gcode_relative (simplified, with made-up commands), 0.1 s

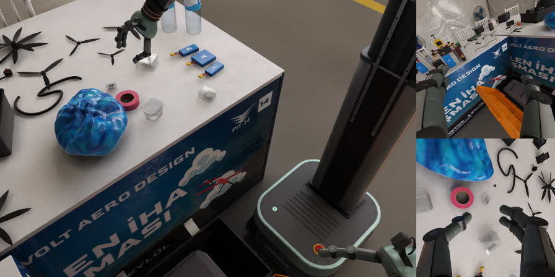R 414 -618 172, 45 -33 -83, 11 -90 42, 50, tips 0 -34 146, 12 33 147, -12 33 147. L 513 255 190, 83 -48 -29, -56 -74 -36, 126, tips 0 75 145, 12 -74 147, -12 -74 147. Camera 826 260 862, -41 -49 -77, -76 65 -1

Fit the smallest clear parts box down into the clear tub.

T1 G91 G1 X4.0 Y-4.8 Z-0.6 A2.6 B-1.0 C-2.7 S49.8
